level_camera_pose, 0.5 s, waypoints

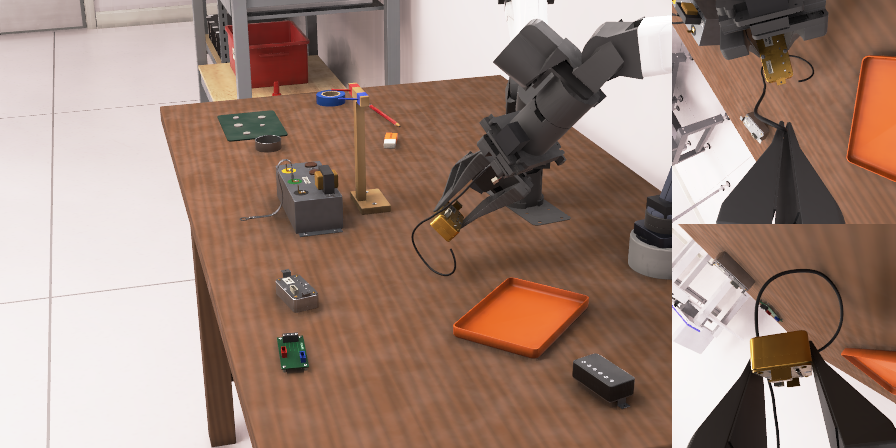R 145 623 1478, -66 48 -58, 68 71 -18, 38. L 211 516 1370, -48 75 45, 49 66 -57, 2. Camera 706, -1 39 92, 100 3 0
R536656620434548442568571482038 L553629593452575545549566443002

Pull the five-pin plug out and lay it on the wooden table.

R545659630455570444589530466028 L538652596467593513534525409000
